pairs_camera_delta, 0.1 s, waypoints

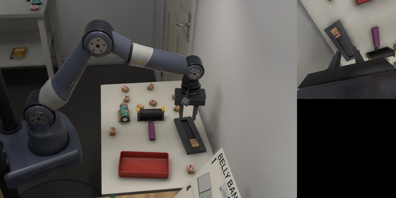R 150 68 1347, -2 78 62, -100 -2 0, 39. Base. Camera 1000, 1 -78 -62

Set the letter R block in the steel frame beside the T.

position x=-59 y=-62 z=+73 rotation rx=+0.0 ry=+10.9 rz=+8.9 | base forward=+0 left=+0 turn_left=+0.0
